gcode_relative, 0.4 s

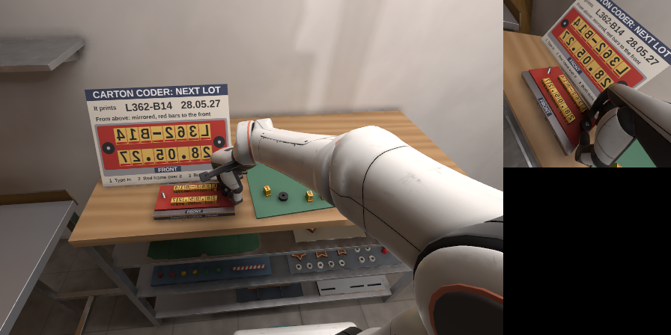R 512 189 37, -4 -1 -100, 90 43 -4, 19, tips 23 38 155, 24 95 156, 9 62 105, -14 57 93, -30 55 84. Base. Camera 23 151 593, 73 -5 -68, -7 -100 0

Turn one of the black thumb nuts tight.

G91 G1 X-0.3 Y0.3 Z-2.9 A0.0 B0.0 C0.0 S17.5
M100 (thumb) 0.5 3.0 0.0
M100 (index) 0.4 -3.2 0.5
